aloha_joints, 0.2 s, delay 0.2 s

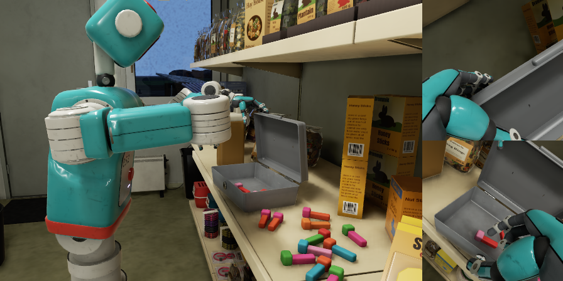R joints 103 -6 -86 108 -126 75 -73, 263 185 145, -11 39 -92, 94 35 3, 20, tips 10 10 82, 10 51 83, 4 28 48, -6 26 44, -14 25 39. L joints 28 65 15 105 70 -64 32, 406 312 210, 47 -38 -80, -88 -29 -38, 63, tips 10 8 81, 14 -70 82, 2 -71 83, -8 -70 80, -19 -69 68. Torso joints 261. Camera 282 -655 340, -1 98 -21, 100 1 0
[0.483, 1.131, 0.265, 1.830, 1.229, -1.109, 0.555, 1.00, 0.010, 0.008, 0.081, 0.014, -0.070, 0.082, 0.002, -0.071, 0.083, -0.008, -0.070, 0.080, -0.019, -0.069, 0.068, 1.791, -0.105, -1.507, 1.883, -2.206, 1.305, -1.279, 0.31, 0.010, 0.010, 0.082, 0.010, 0.051, 0.083, 0.004, 0.028, 0.048, -0.006, 0.026, 0.044, -0.014, 0.025, 0.039, 0.261]

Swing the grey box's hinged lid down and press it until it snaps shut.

[-0.001, 0.837, 0.718, 2.246, 1.109, -1.089, 0.377, 1.00, 0.010, 0.008, 0.081, 0.014, -0.069, 0.082, 0.003, -0.070, 0.083, -0.008, -0.070, 0.080, -0.019, -0.069, 0.068, 1.792, -0.104, -1.506, 1.877, -2.203, 1.302, -1.286, 0.31, 0.010, 0.010, 0.082, 0.010, 0.051, 0.083, 0.004, 0.028, 0.048, -0.006, 0.026, 0.043, -0.014, 0.025, 0.039, 0.260]
